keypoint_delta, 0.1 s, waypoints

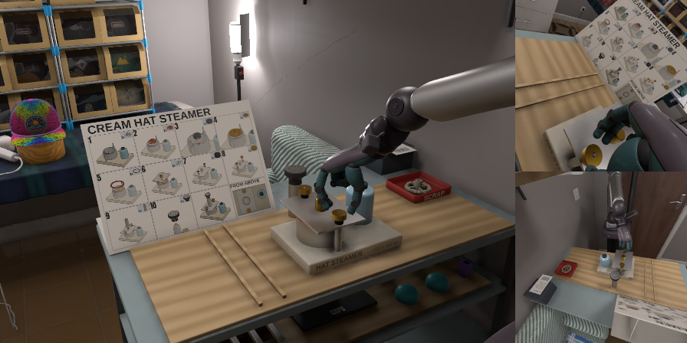R 151 442 835, 0 100 -2, -84 1 54, 35, tips 15 22 124, 24 71 125, 6 72 126, -10 41 63, -22 40 58. Base. Camera 586, -1 40 92, 100 2 0

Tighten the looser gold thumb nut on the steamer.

R489474522513500520488499482t500500501i500500500m500500500r500500501l500500500 B501500500
